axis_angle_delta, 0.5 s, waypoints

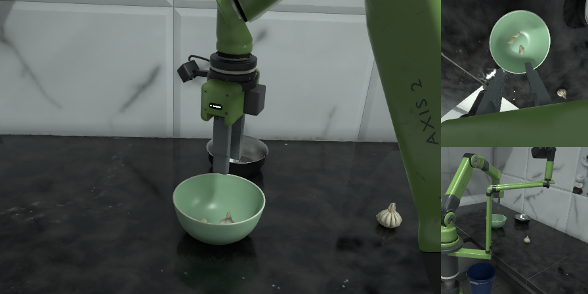R 405 -190 1003, -1 1 -100, 33 -94 -1, 40. Camera 29 264 1334, 58 -67 -46, -74 -67 5

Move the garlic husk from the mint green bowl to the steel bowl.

position: 0.6 -2.3 -4.8; rotation: -0.06 -0.14 0.99 4.0
